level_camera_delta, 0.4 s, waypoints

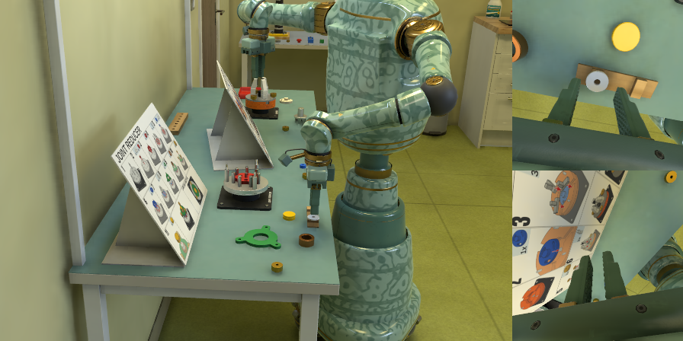R 14 458 1997, 0 100 1, 74 -1 67, 15. L 161 669 1416, -1 100 1, 5 -1 100, 43. Base. Camera 1538, 1 37 93, 100 -2 0

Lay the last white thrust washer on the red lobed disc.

R500500500 L499524499500501500500 B500500500
